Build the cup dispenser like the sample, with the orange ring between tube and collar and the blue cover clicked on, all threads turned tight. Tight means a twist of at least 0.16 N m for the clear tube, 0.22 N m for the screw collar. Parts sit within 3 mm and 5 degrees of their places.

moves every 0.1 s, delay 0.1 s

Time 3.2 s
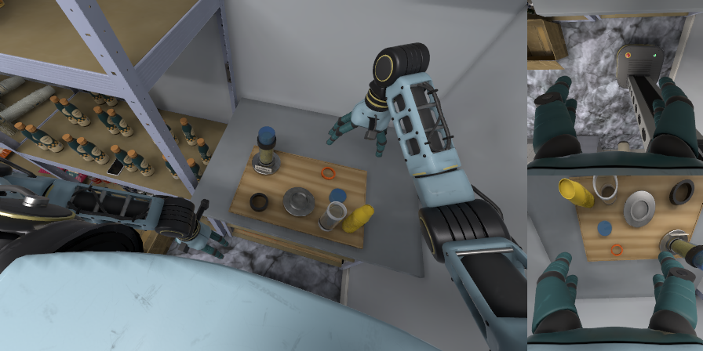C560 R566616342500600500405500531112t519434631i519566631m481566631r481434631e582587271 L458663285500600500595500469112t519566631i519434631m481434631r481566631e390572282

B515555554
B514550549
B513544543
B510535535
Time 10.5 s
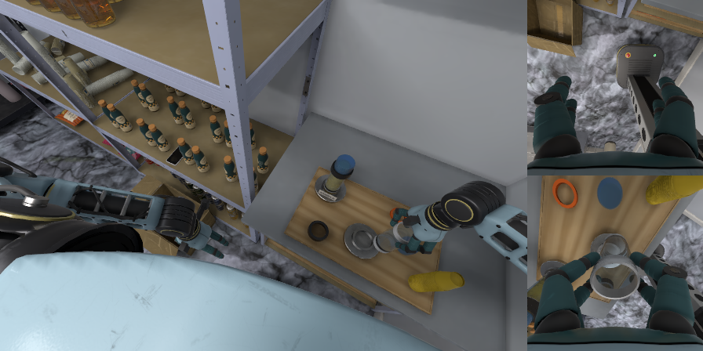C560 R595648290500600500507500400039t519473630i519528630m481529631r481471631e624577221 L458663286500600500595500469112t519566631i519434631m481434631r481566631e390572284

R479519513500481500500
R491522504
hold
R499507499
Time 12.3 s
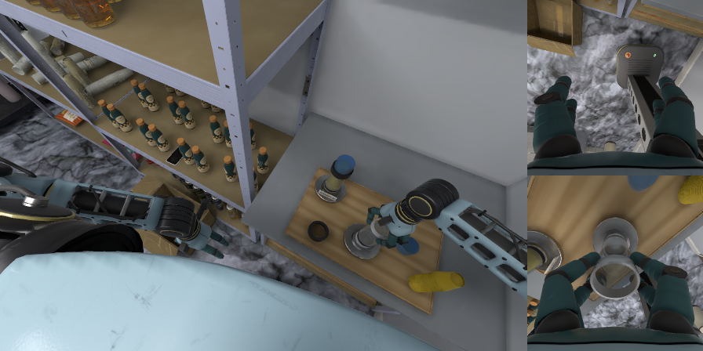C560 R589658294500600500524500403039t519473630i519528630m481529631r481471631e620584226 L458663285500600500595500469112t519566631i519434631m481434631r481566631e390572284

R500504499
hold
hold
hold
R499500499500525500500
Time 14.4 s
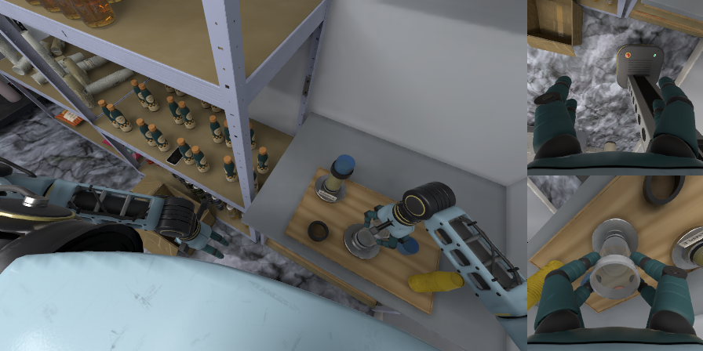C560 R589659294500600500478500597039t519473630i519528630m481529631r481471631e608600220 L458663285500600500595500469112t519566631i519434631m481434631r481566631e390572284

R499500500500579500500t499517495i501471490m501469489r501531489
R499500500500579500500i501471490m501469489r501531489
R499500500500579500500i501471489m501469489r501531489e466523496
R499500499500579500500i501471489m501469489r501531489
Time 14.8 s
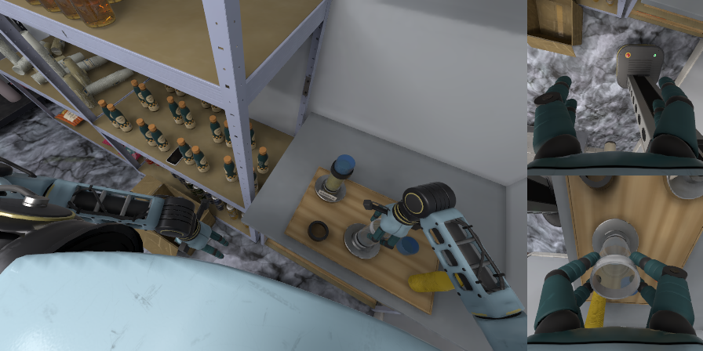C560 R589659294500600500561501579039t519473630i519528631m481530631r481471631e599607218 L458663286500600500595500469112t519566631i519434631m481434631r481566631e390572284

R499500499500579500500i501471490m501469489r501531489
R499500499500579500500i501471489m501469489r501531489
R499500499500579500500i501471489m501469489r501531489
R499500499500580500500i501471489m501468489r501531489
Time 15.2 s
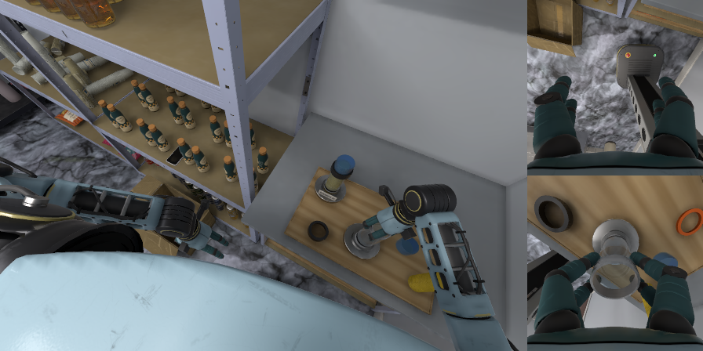C560 R589660294499600500600501492039t519473630i519528630m481530631r481471631e587614218 L458663285500600500595500469112t519566631i519434631m481434631r481566631e390572284

R499500499500580500500i501471489m501468489r501531489
R499500499500579500500i501471489m501468489r501531489e456512509
R499500499500579500500i501471489m501469489r501531489
R499500499500579500500i501471489m501469489r501531489
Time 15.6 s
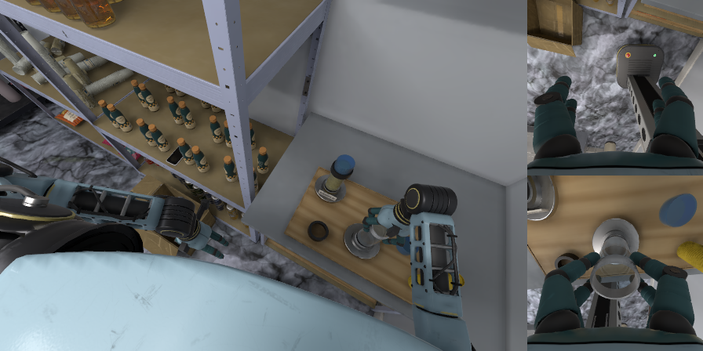C560 R590660294499600500566501425039t519473630i519528630m481530631r481471631e572618220 L458663286500600500595500469112t519566631i519434631m481434631r481566631e390572284

R499500499500575500500i501471489m501468489r501531489e441502520
R499500499500554499500i501471489m501468489r501531489
R498500499500531499500i501471489m501468489r501531489
Ri501471489m501469489r501531489e485498506
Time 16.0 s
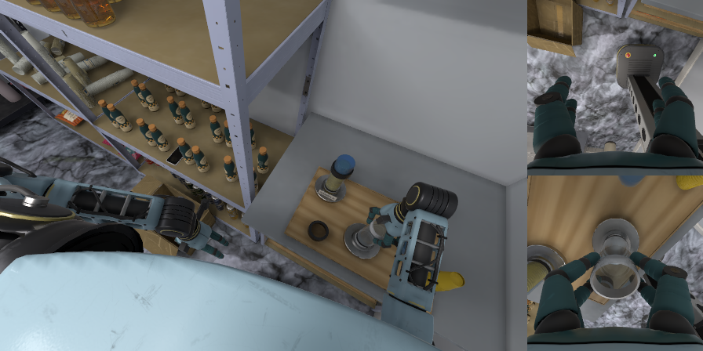C560 R590660294500600501497501400039t519473630i519528630m481529631r481471631e558619226 L458663286500600500595500469112t519566631i519434631m481434631r481566631e391572284

R499500499500504500500i501471489m501469489r501531489
Ri501471489m501469489r501531489
Ri501471489m501469489r501531489
Ri501471489m501469489r501531489
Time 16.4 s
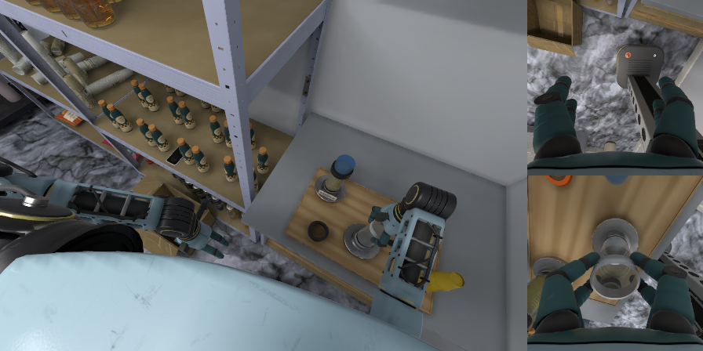C560 R590660294500600500489500401039t519473630i519528630m481529631r481471631e556618226 L458663285500600500595500469112t519566631i519434631m481434631r481566631e390572284

R500499499500500500500i501471489m501469489r501531489 L500499499
Ri501471489m501469489r501531489
Ri501471489m501469489r501531489
Ri501471489m501469489r501531489
Ri502471489m502469489r501531489 L500499498
Ri502471489m502469489r502531489
Ri502471489m502469488r502531488
Ri502471489m502469488r502531488
Rt500512497i501479494m501477494r501522494
R499500499500499500500t500504499i500494499m500493499r500507499
R499500499500497500500t500499500i500501500m500501500r500499500
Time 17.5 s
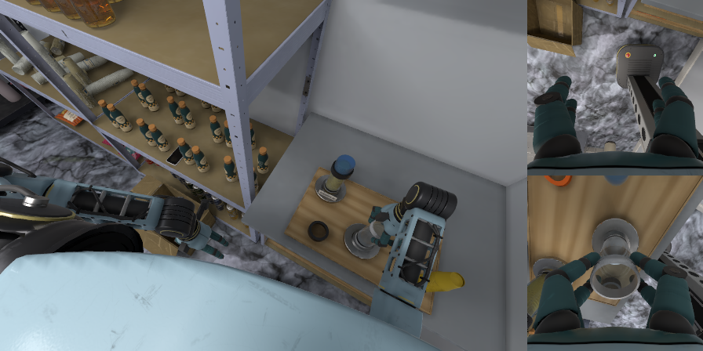C560 R590660294500600500489500401039t519473630i519528631m481530631r481471631e556618226 L458663285500600500595500469112t519566631i519434631m481434631r481566631e390572284

Rt500497500i500503500m500503500r500497500
R499500499500492500500t500495500i500506500m500505500r500495500
R499499499500473500500t499490500i500509500m500508500r500492500
R499498499500451500500t499490501i500510500m500508500
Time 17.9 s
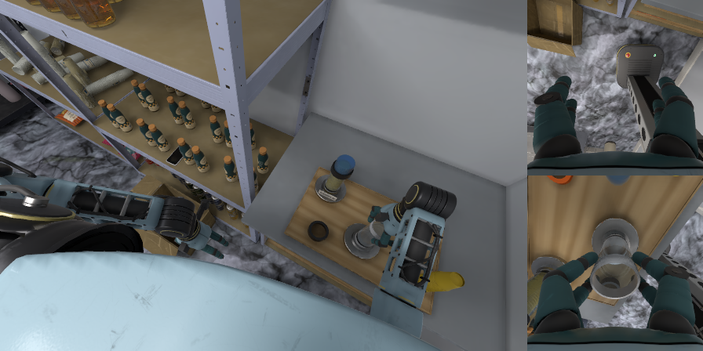C560 R590660294500600500495500400048t519468630i519532631m481533631r481467631e557619226 L458663285500600500595500469112t519566631i519434631m481434631r481566631e390572284

R500498499500434500500t499494501i500505500m500504500r500496500e540501485
R500499498500425500500t500499500m500501500
R501500498500422500500t500501500
R501500498500421501500i500499500
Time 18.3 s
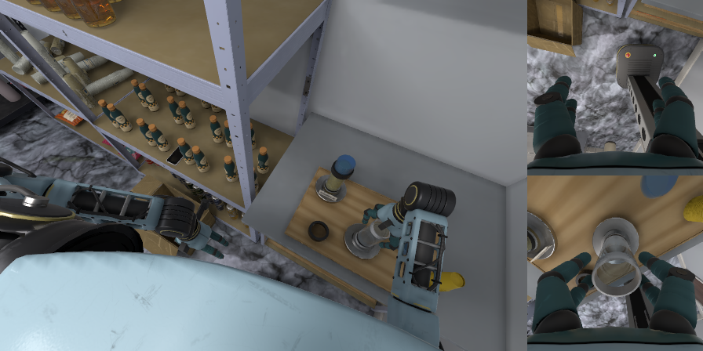C560 R589659294501600500561499421062t518461631i519539631m481539631r481462631e571618221 L458663285500600500595500469112t519566631i519434631m481434631r481566631e391572284

R501500498500420501500e548489489
R500500498500420501500
R500500498500420501500
R500500499500421501500
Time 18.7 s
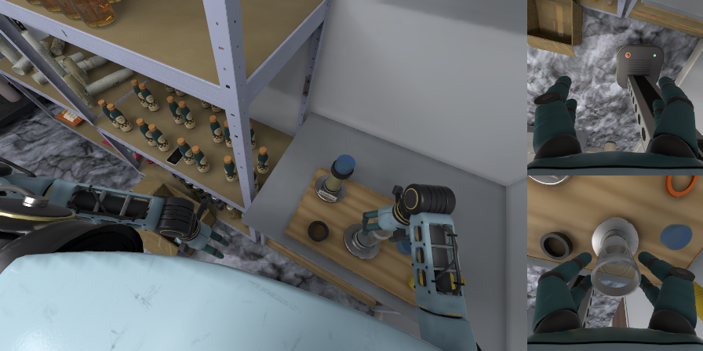C560 R589659294501600500600499498060t518462631i519538631m481539631r481462631e585615218 L458663285500600500595500469112t519566631i519434631m481434631r481566631e391572284

R501500499500421501500
R501499499500421501500
R501499499500421501500
R500499499500420501500
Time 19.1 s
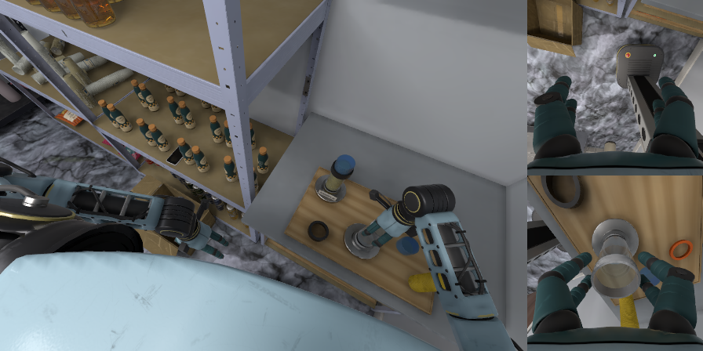C560 R589659294501600500564500576060t518462631i519538631m481539631r481462631e598609218 L458663285500600500595500469112t519566631i519434631m481434631r481566631e390572284

R500500498500421501500
R500500498500421501500
R500499499500421501500
R501499499500420500500
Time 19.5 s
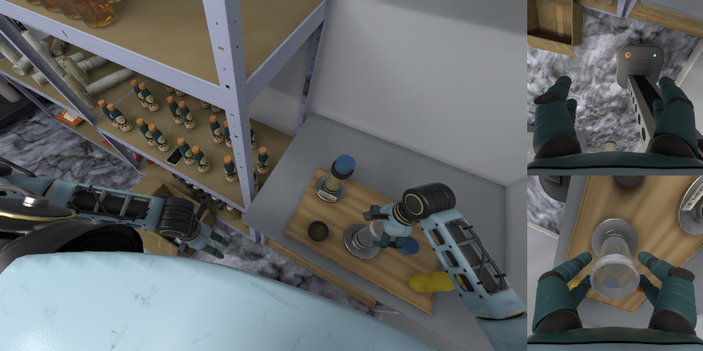C560 R589659294500600500481500598060t518462631i519538631m481539631r481462631e607602219 L458663285500600500595500469112t519566631i519434631m481434631r481566631e390572284

R501499499500420500500
R501500499500421500500
R500500499500421500500
R500500499500421500500
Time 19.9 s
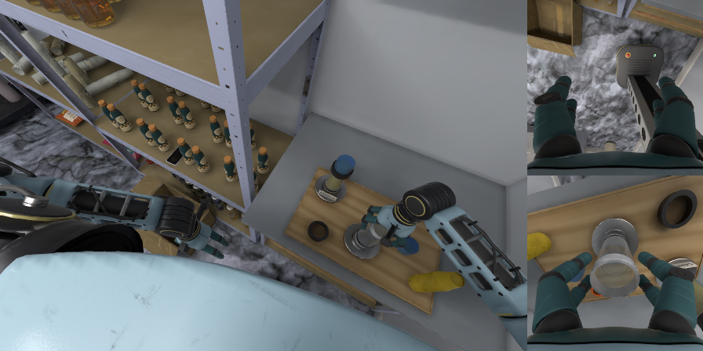C560 R589659294500600500407500537060t518462631i519538631m481539631r481462631e613595221 L458663285500600500595500469112t519566631i519434631m481434631r481566631e390572284

R499499498500420500500
R500499498499420500500
R500499498499420500500
R500500499500421500500
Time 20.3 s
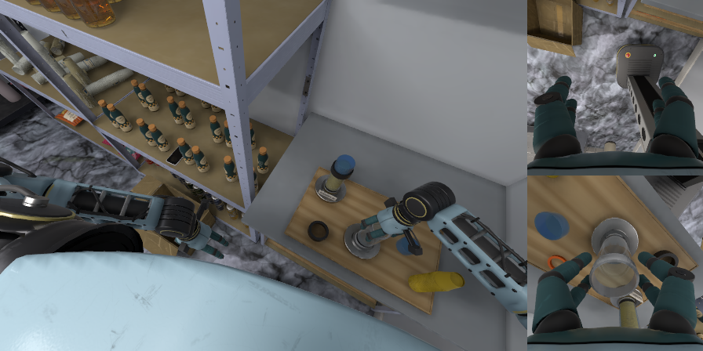C560 R589659294500600500408500461060t518462631i519538631m481539631r481462631e617590224 L458663285500600500595500469112t519566631i519434631m481434631r481566631e390572284

R500500499500421500500
R500499499500421500500
R500499499500420500500
R500499499500426500500
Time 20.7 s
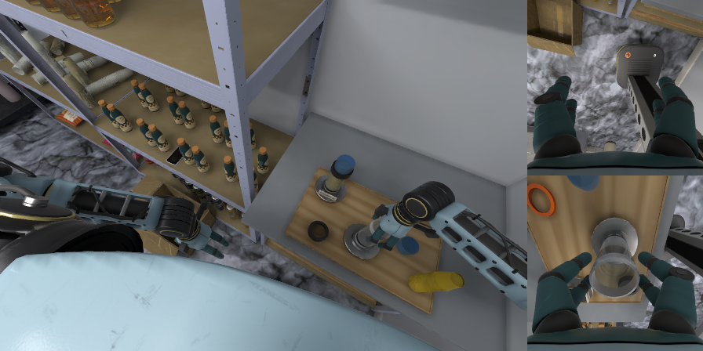C560 R589659294500600500471500404060t518462631i519538631m481539631r481462631e619586225 L458663285500600500595500469112t519566631i519434631m481434631r481566631e390572284

R500500499500447501500
hold
R500499499500489500500
hold
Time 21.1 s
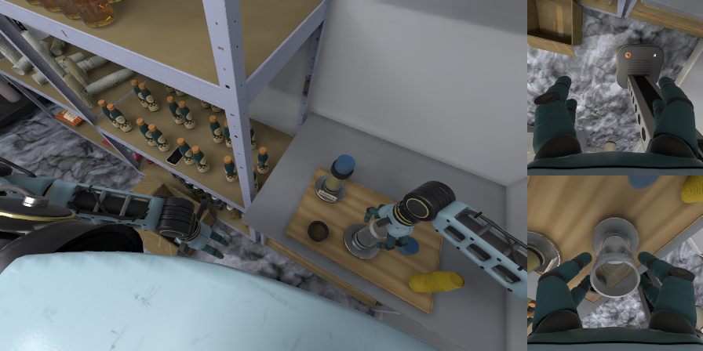C560 R589659294500600500527500404060t518462631i519538631m481539631r481462631e620585226 L458663285500600500595500469112t519566631i519434631m481434631r481566631e390572284

hold
Rt500501500i500499500m500499500r500501500
R500500499500503500500t500512500i500488500m500488500r500512500
R500500499500509500500
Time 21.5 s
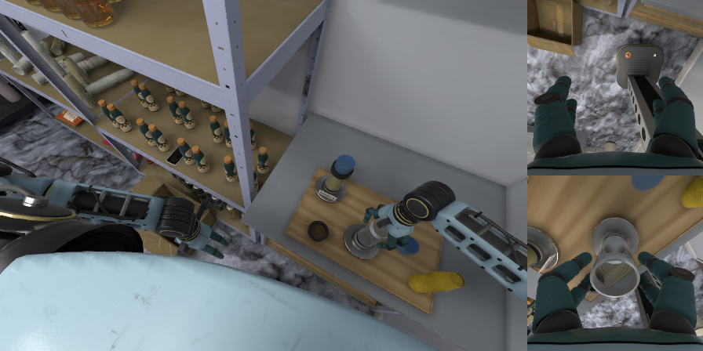C560 R589659294500600500527500404050t518467631i519534631m481534631r481466631e620585226 L458663285500600500595500469112t519566631i519434631m481434631r481566631e390572284

R500500499500530500500t500503500i500495500m500495500r500505500
R500500499500552500500t500507498i500487497m500487497r500513497
R500500499500568500500t500516496i500475493m500476493r500524493
R500500499500576500500t500522494i500468489m500469489r500531489
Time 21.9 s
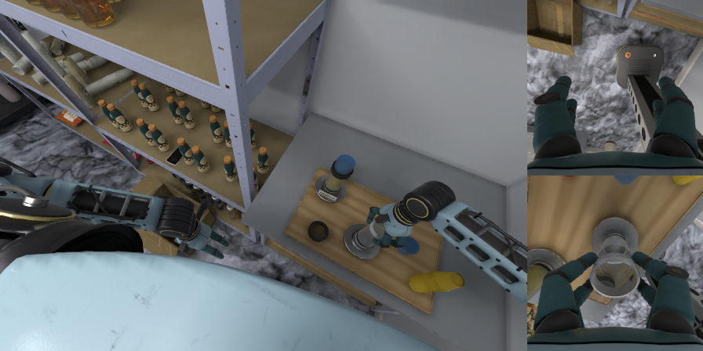C560 R589659294500600500483500401043t518470630i519529631m481529630r481471631e619586225 L458663285500600500595500469112t519566631i519434631m481434631r481566631e390572283

R500499500500578500500t500520494i500470489
R500499500500579500500
R500500499500580500500
R500499499500580499500e489516493
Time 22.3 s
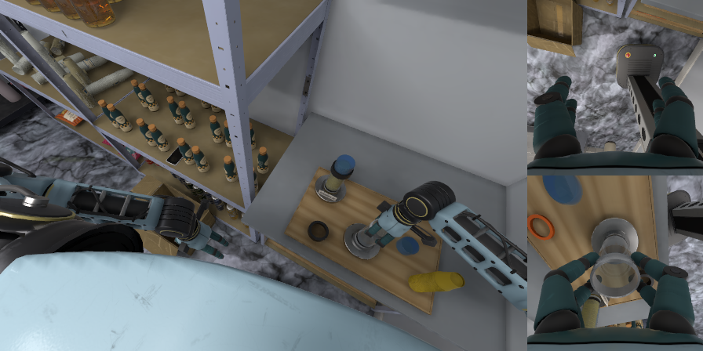C560 R589660294500600500413500450041t519472630i519529631m481528630r481472631e617590224 L458663285500600500595500469112t519566631i519434631m481434631r481566631e390572284

R501499499500580499500
R501499499500579500500
R501499499500579500500
R501499499500579500500
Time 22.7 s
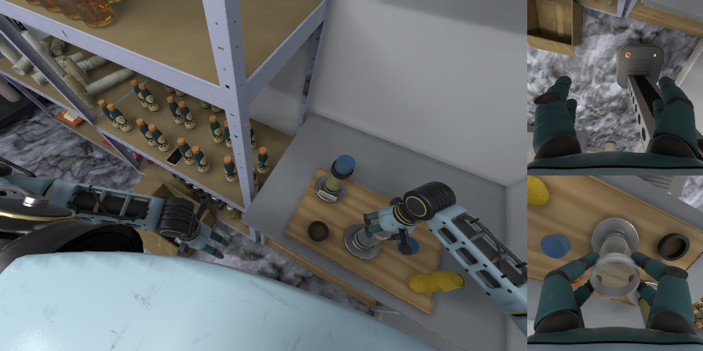C560 R590660294500600500407500536041t519472630i519529631m481528630r481472631e613595221 L458663285500600500595500469112t519566631i519434631m481434631r481566631e390572283

R500499499500580500500
R500499498500580500500
R500499498500580500500
R500499498500579500500
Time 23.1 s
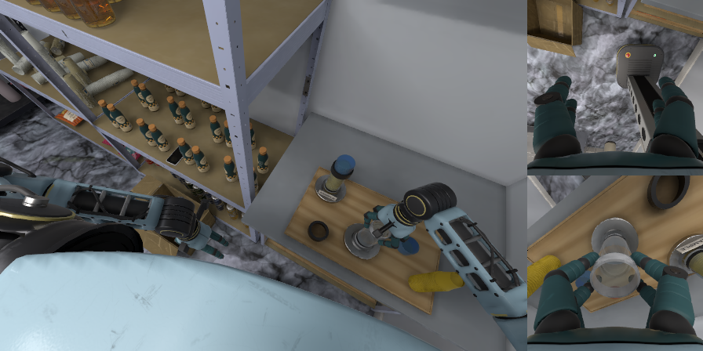C560 R590660294499600500469500595041t519472630i519529631m481528630r481472631e608601219 L458663285500600500595500469112t519566631i519434631m481434631r481566631e390572284

R500499498500579500500
R500499498500579500500
R500499498499580500500
R500499498499580500500e463523499
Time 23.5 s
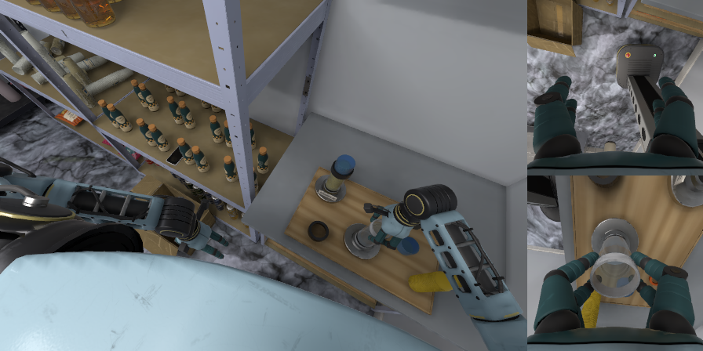C560 R590660294500600500563500578041t519472630i519529631m481528630r481472631e600607217 L458663285500600500595500469112t519566631i519434631m481434631r481566631e390572283

R499499498500580500500
R499499498500579500500
R499499499500579500500
R499499499500579500500
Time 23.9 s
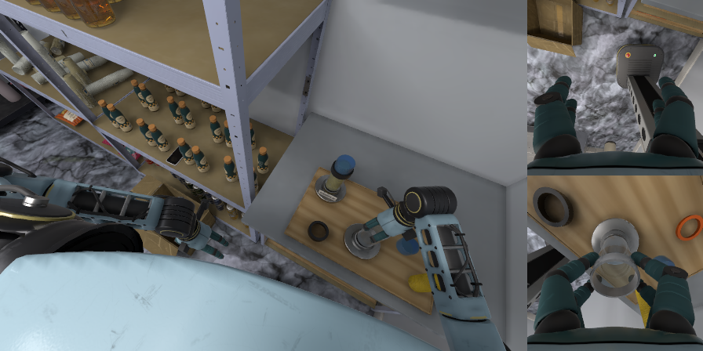C560 R589660293500600500600500500041t519472630i519529631m481528630r481472631e586614217 L458663285500600500595500469112t519566631i519434631m481434631r481566631e390572283

R499499499500579500500
R499499499500579500500e456511510
R499499499500579500500
R499499499500580500500
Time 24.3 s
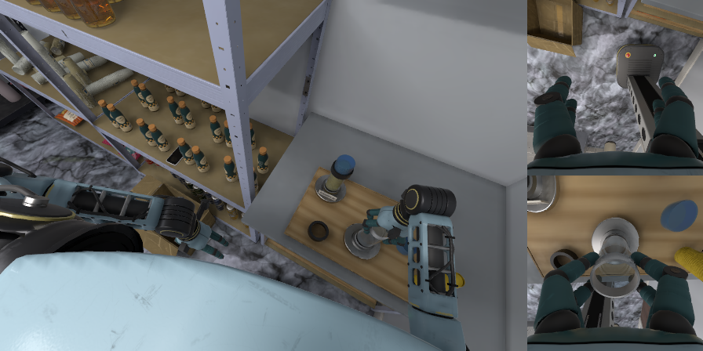C560 R589660294500600500572500430041t519472630i519529631m481528630r481472631e572618220 L458663285500600500595500469112t519566631i519434631m481434631r481566631e390572283

R500499499500580500500
R500499500500575500500e449498522
R500499499500554500500
R500499499500530499500
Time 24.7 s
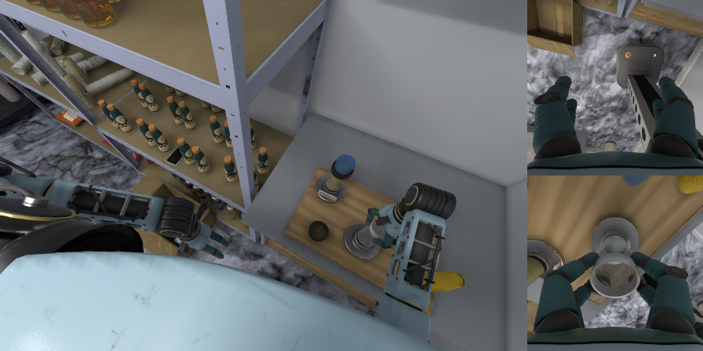C560 R590660294500600500497500400041t519472630i519529631m481528630r481472631e557618226 L458663285500600500595500469112t519566631i519434631m481434631r481566631e391572283

R500499499500512499500
hold
hold
hold
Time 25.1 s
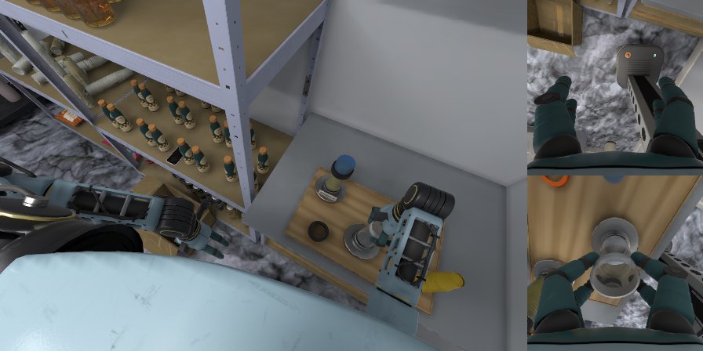C560 R589660294500600500487500401041t519472630i519529631m481528630r481472631e554618227 L458663285500600500595500469112t519566631i519434631m481434631r481566631e390572283

R500499499500499500500t500509498i500484496m500485496r500516496
R500499499500498500500t499500500i500499500m500501500r500499500
Rt500498500i500502500m500502500r500498500
R500499499500494500500t500496500i500504500m500504500r500496500
R500499499501476500500t500492500i500508500m500508500r500492500
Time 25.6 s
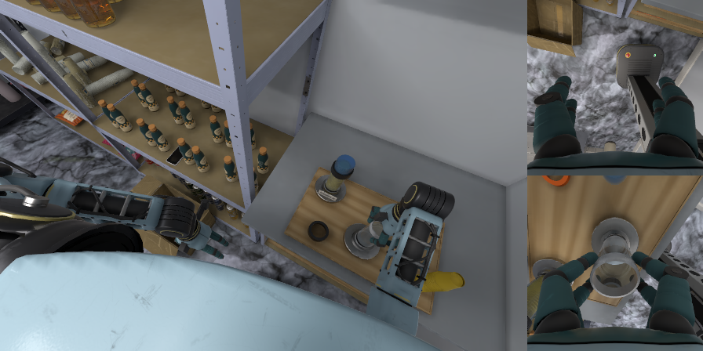C560 R589660294500600500489500401046t519469630i519531631m481530631r481469631e555618227 L458663285500600500595500469112t519566631i519434631m481434631r481566631e391572284

R501499499501454501500t500491500i500508500m500509500r500491500
R501499498500437501500t500494500r500494500
R502499498500428501500t500498500i500503500m500503500
R501500498500425500500
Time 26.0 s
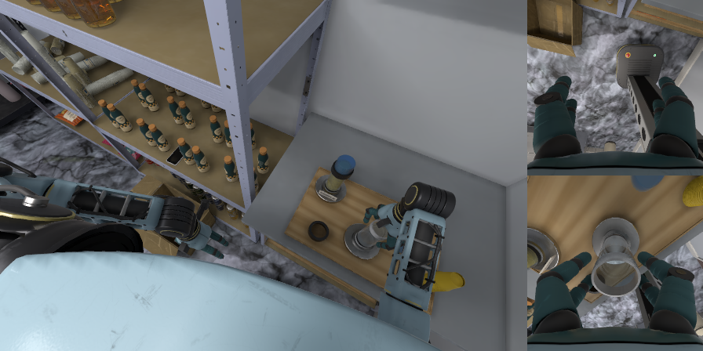C560 R590660294500600500546500411061t519461630i519538631m481538631r481462631e564619223 L458663285500600500595500469112t519566631i519434631m481434631r481566631e391572284

R501500498500423500500e546495486
R500500498500423501500
R500500498500423501500
R500500499500423501500
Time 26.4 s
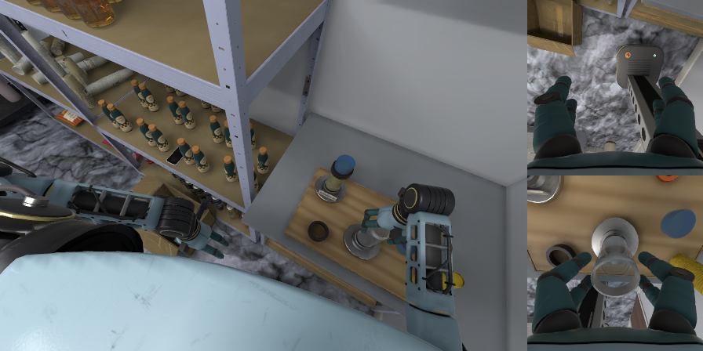C560 R589660294500600499597500477061t519461630i519538631m481538631r481462631e578617219 L458663285500600500595500469112t519566631i519434631m481434631r481566631e391572284

R501500499500423501500
R501500499500423501500
R501500498500423501500
R500499499500423501500
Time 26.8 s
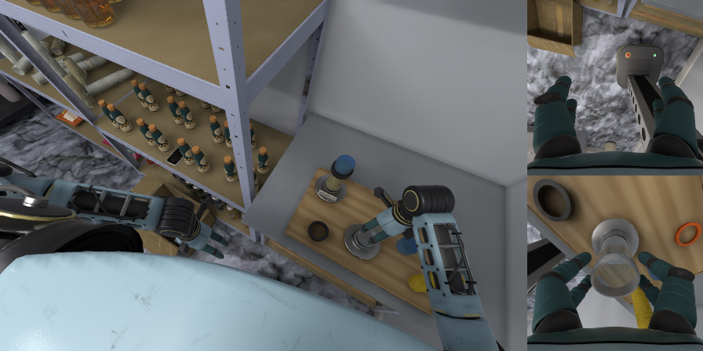C560 R590660294501600499581500559061t519461630i519538631m481538631r481462631e591612218 L458663285500600500595500469112t519566631i519434631m481434631r481566631e390572284

R500499499500423501500
R500499499500423501500
R500500498500423501500
R501500499500424501500
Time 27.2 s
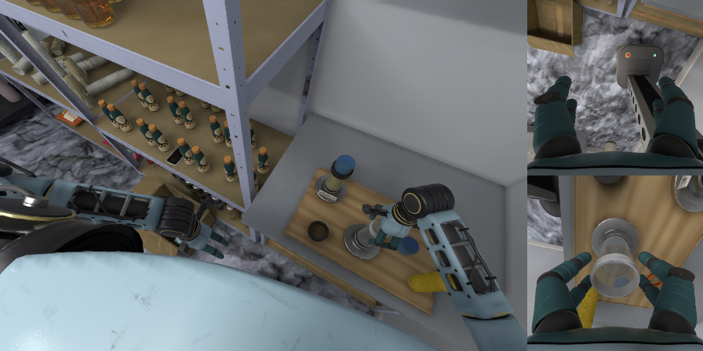C560 R589660294501600500497500600061t519461630i519538631m481538631r481462631e602606218 L458663285500600500595500469112t519566631i519434631m481434631r481566631e390572284

R501499499500424500500
R500499499500423500500
R500499498500423500500
R500500498500423501500
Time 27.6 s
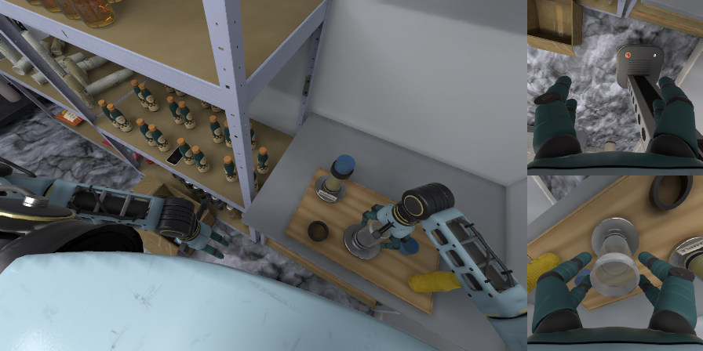C560 R589660294501600500429501571061t519461630i519538631m481538631r481462631e609599220 L458663285500600500595500469112t519566631i519434631m481434631r481566631e390572284

R500500499500423501500
R500499499500423500500
R500499499500423500500
R500499499500423500500
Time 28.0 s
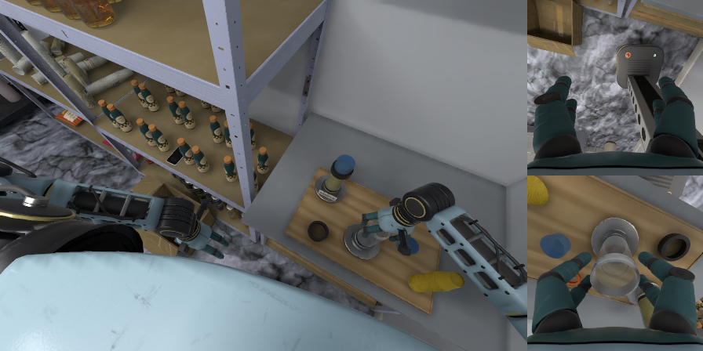C560 R589660294500600500400500493061t519461630i519538631m481538631r481462631e614593222 L458663285500600500595500469112t519566631i519434631m481434631r481566631e390572284

R500499499500423500500
R500500499500423500500
R500500499500427500500
R500500499500447500500
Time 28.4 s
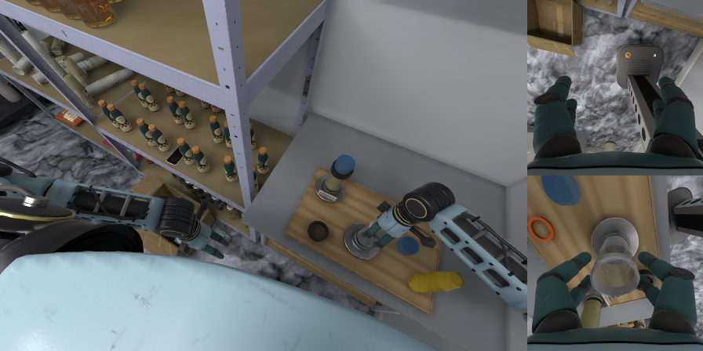C560 R589660294500600500440500420061t519461630i519538631m481538631r481462631e617589224 L458663285500600500595500469112t519566631i519434631m481434631r481566631e390572284

R500499499500470500500
hold
hold
R500500499500499500500
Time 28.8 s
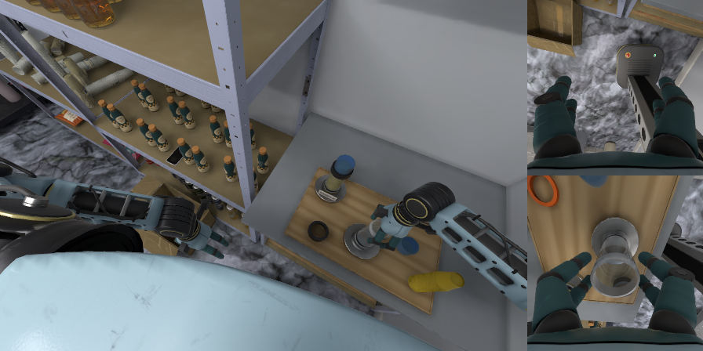C560 R589660294500600500463500407061t519461630i519538631m481538631r481462631e618588225 L458663285500600500595500469112t519566631i519434631m481434631r481566631e390572284

hold
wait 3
R500499498500503500500t500507500i500494500m500494500r500506500
R500499498500509500500t500513500i500488500m500488500r500512500
R500499499500528500500t500502500i500497500m500497500r500503500
